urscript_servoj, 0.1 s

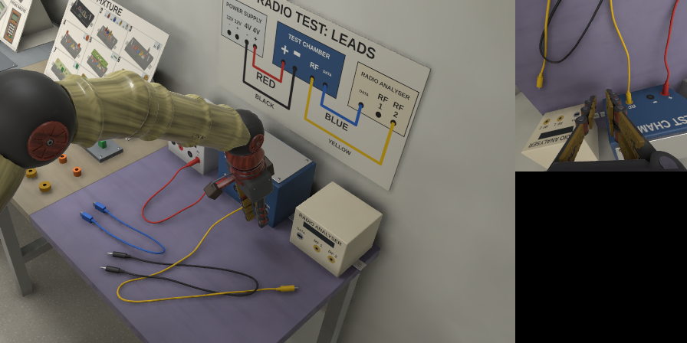R joints -3 14 29 81 0 39 13, 717 43 82, 29 2 -96, 16 99 7, 19. Torso joints 64. Camera 100 -492 918, 56 50 -66, 72 -69 9
servoj([-0.0595, 0.2463, 0.4997, 1.4204, 0.0067, 0.6729, 0.2240])
rq_move(218)
set_torso([0.064])

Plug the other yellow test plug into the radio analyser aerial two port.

servoj([-0.0011, 0.1880, 0.5286, 1.4848, 0.0060, 0.6076, 0.3002])
rq_move(199)
